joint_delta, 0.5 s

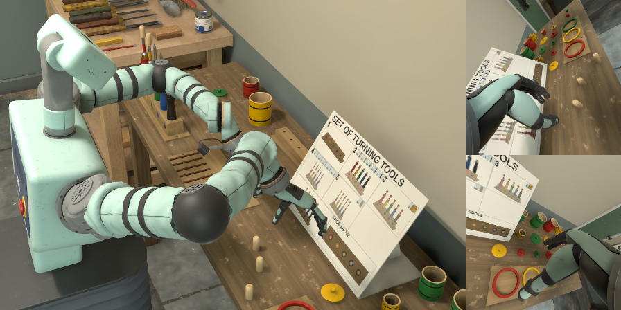R joints 133 89 -120 126 -134 92 -106, 463 -324 265, 0 0 -100, 78 -63 0, 81, tips 13 -10 103, 18 89 104, 3 90 105. L joints 87 35 -68 103 87 -72 52, 468 -67 171, -1 1 -100, -55 83 1, 32, tips 12 -17 105, 20 -62 106, 5 -62 105. Torso joints 235. Base. Camera -58 -1162 1146, 33 74 -58, 91 -40 0

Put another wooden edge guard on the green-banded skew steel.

Rt500500500 L423385467368426598334499t500500500
